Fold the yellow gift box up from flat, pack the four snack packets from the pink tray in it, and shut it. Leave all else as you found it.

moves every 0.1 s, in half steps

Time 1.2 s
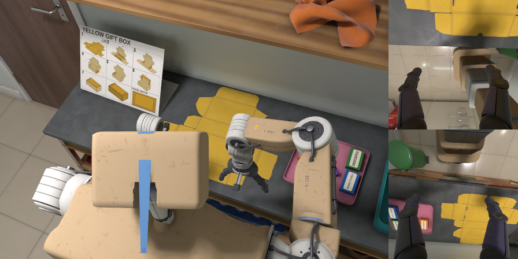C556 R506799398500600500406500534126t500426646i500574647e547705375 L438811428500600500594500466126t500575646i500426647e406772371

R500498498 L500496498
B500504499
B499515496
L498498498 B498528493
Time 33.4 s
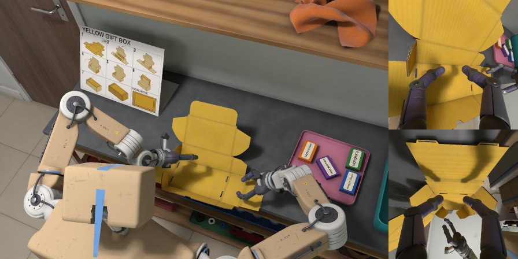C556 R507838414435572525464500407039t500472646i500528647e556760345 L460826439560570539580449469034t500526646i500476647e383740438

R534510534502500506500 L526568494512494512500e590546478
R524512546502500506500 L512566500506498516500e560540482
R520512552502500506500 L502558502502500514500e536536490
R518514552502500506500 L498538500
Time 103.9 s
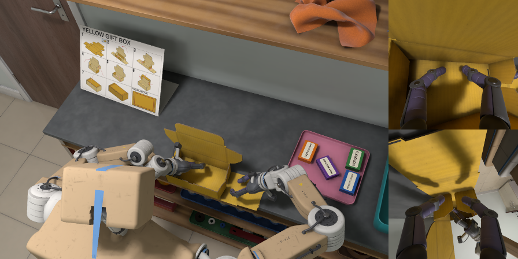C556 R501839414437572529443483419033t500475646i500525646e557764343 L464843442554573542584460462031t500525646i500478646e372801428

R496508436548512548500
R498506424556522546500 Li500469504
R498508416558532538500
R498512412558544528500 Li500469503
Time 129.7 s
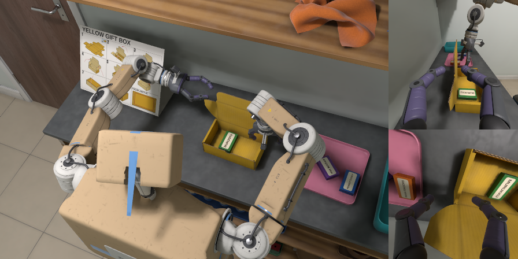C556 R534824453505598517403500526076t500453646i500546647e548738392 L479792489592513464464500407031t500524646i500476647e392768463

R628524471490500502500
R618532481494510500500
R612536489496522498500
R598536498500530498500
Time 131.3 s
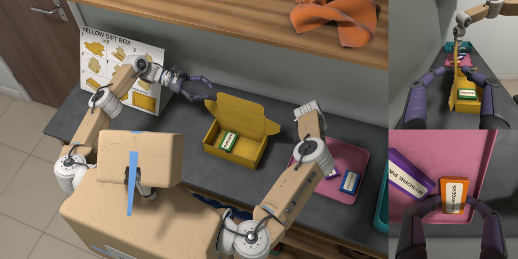C556 R571842450507599512412500547047t500468646i500532647e554753391 L479792489592513464464500407031t500524646i500476647e392768463

Rt500507499i500489498
Rt500509499i500488498
Rt500510498i500486497
Rt500511498i500484497
Rt500511497i500483496
Ri500482496
R498494496
R498472496
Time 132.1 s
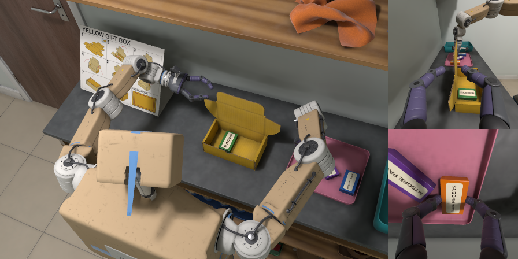C556 R571843450507599512412500547044t500470646i500531646e555753391 L479792489592513464464500407031t500524646i500476647e392768463

R494446496
R470432490496500504500
R440434480490500508500
R412446474486498512500
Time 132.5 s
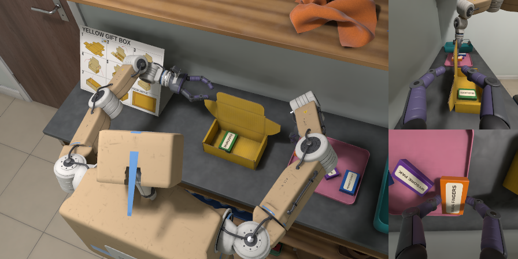C556 R563829448503600508412499547044t500470646i500530646e555745389 L479792489592513464464500407031t500524646i500476647e392768463

R396460472486496512500e476470512
R386468479488494510500e472470514
R386470487492494508500e466472518
R384472503498494508500e458482526
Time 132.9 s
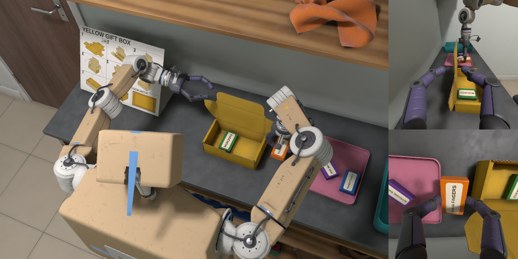C556 R540823445497600502410496543044t500470646i500530646e551738391 L479792489592513464464500407031t500524646i500476647e392768463

R384476521504496506500e452488530
R390488537508500502500
R398498548512502496500
R408510552512504488500
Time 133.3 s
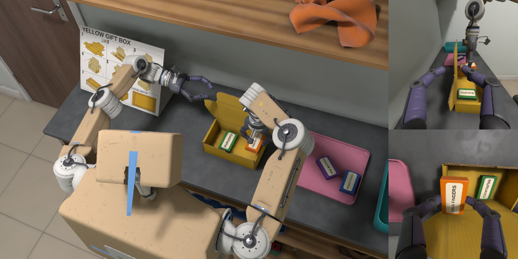C556 R518822454498600508410495543044t500470646i500530646e540737397 L479792489592513464464500407031t500524646i500476647e392768463

R422514548512504482500
R456508528508502486500
hold
R502498498
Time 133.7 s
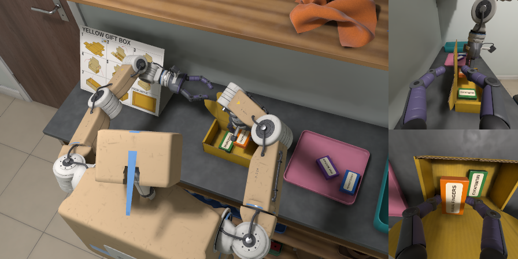C556 R510824459506599512410500544044t500470646i500530646e527739403 L479792490592513464464500407031t500524646i500476647e392768463

hold
R502504496
R502532496
R504564496502498500500
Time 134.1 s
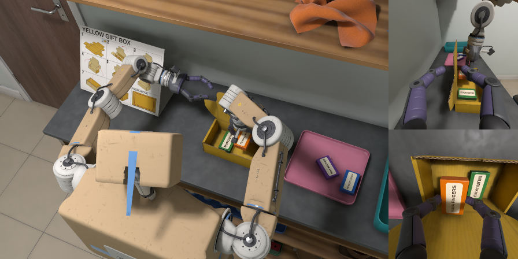C556 R511829459506599512410500544044t500470646i500530646e527741403 L479792489592513464464500407031t500524646i500476647e392768463

R504574498
R502566496
R500550496
R500532496
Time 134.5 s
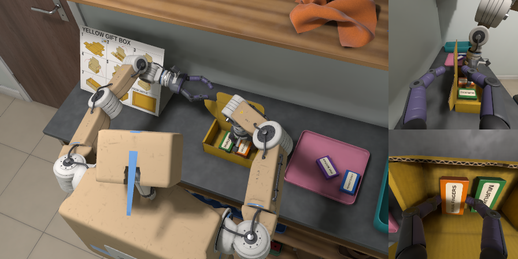C556 R511841459506599512410500543044t500470646i500530646e528750405 L479792490592513464464500407031t500524646i500476647e392768463

R502514496
L500496492
hold
R502498496500500500500
hold
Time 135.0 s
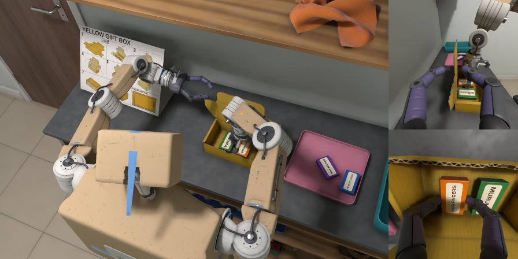C556 R511843459506599512410500543044t500470646i500530646e528752405 L479792490592513464464500407031t500524646i500476647e392768463

Rt500509498i500487497
Rt500503499i500496499
R500492496t500499500i500501500
R500474498t500497500i500503500
R498452498t500495500i500505500
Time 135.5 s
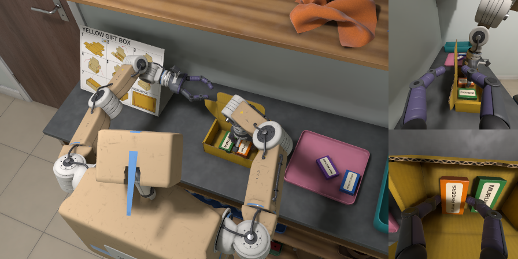C556 R511840460506599513410500543049t500467646i500533646e528750405 L479792490592513464464500407031t500524646i500476647e392768463

R498428498t500483500i500517500e488454496
R506414494498502498500t500473500i500527500
R542426480498504492500t500472500i500527500
R582452464496506490500t500482500
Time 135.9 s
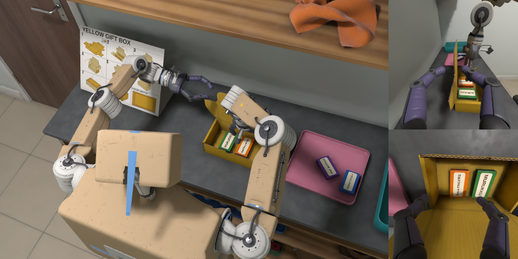C556 R516825457510599512411504545103t500439646i500559647e529740403 L479792490592513464464500407031t500524646i500476647e392768463

R606476456496512492500
R612488451496518494500
R612498451498524496500
R608506453500528498500t500501500
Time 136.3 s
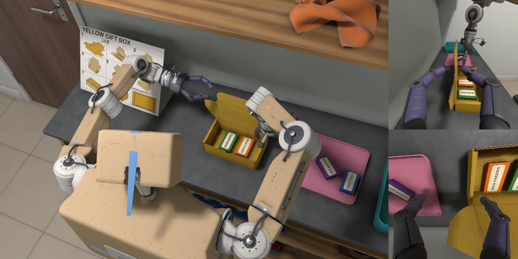C556 R540823448515599508418507557112t500435646i500564647e544737395 L479792489592513464464500407031t500524646i500476647e392768463

R608514453502532498500e556508464
R606520456502536496500
R606524458504542496500
R608528459508546496500
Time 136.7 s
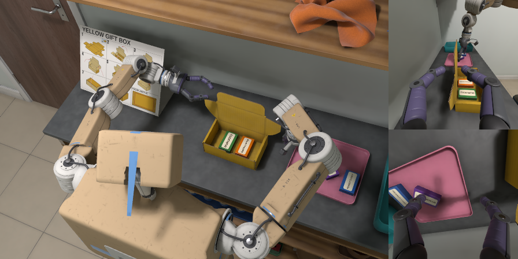C556 R559828440518598506434507575111t500436646i500564647e556740386 L479792489592513464464500407031t500524646i500476647e392768463

R602530464510544496500
R594530466512544496500
R580526472512540494500
R570522474510534494500
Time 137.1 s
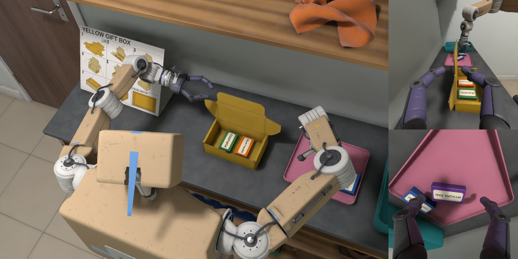C556 R582835433523597507464502593111t500436646i500564647e565746379 L479792489592514464464500407031t500524646i500476647e392768463

R540512484506520496500
hold
hold
hold
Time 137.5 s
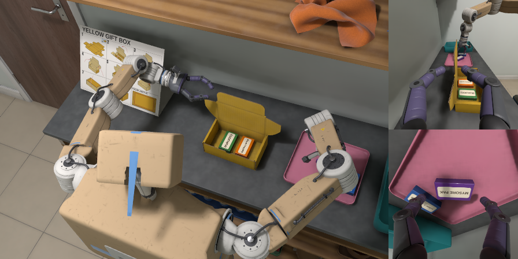C556 R585836432525597508469500595111t500436646i500564647e566747377 L479792489592513464464500407031t500524646i500476647e392768463

R498496498
R498498498t500506500i500494500
R498514500t500512500i500488500
R498532500i500488500e494518514
R498534498t500508500i500488500e492518514
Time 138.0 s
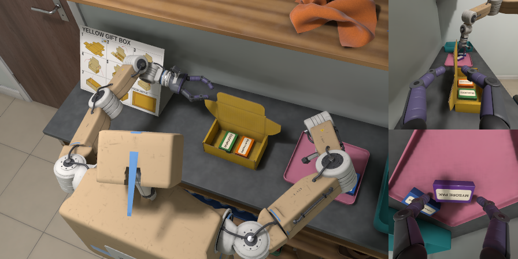C556 R585840432525597507469501595092t500445646i500554647e566749378 L479792489592513464464500407031t500524646i500476647e392768463

R498526498t500504500i500489500
Rt500504500i500495500
R498502498t500505500i500501500
Rt500498500i500495500
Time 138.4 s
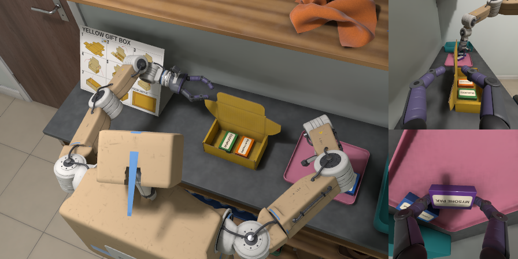C556 R585843432525597508469501595082t500449646i500548647e566751378 L479792489592514464464500407031t500524646i500476647e392768463

R498498498t500502501i500487500
Rt500506501i500479499
Rt500509500i500484499
Rt500515499i500482498
hold
Ri500482498
